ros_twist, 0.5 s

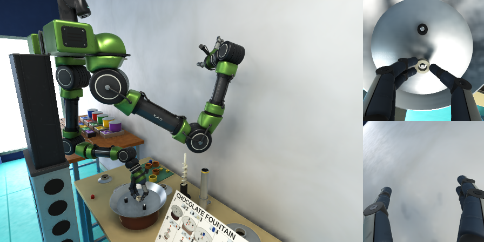R 566 -245 860, 62 73 29, 33 -58 75, 126, tips 0 -75 146, 12 74 147, -12 74 147. L 249 -86 126, -1 -1 -100, 29 -96 1, 23, tips 0 20 145, 12 -19 147, -12 -20 147. Base. Camera -207 -907 810, 65 71 -28, 74 -67 2

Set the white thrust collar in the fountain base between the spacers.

right_twist: {linear: {x: 0.000, y: 0.000, z: 0.000}, angular: {x: 0.00, y: 0.00, z: 0.00}}
right_gripper: {position: 0.126}
right_thumb: {thumb_x: 0.000, thumb_y: 0.000, thumb_z: 0.000}
right_index: {index_x: 0.000, index_y: 0.000, index_z: 0.000}
right_middle: {middle_x: 0.000, middle_y: 0.000, middle_z: 0.000}
left_twist: {linear: {x: 0.001, y: 0.001, z: -0.021}, angular: {x: 0.00, y: 0.00, z: 0.00}}
left_gripper: {position: 0.008}
left_thumb: {thumb_x: 0.000, thumb_y: 0.000, thumb_z: 0.000}
left_index: {index_x: 0.000, index_y: 0.000, index_z: 0.000}
left_middle: {middle_x: 0.000, middle_y: 0.000, middle_z: 0.000}
cmd_vel: {linear: {x: 0.000, y: 0.000}, angular: {z: 0.000}}
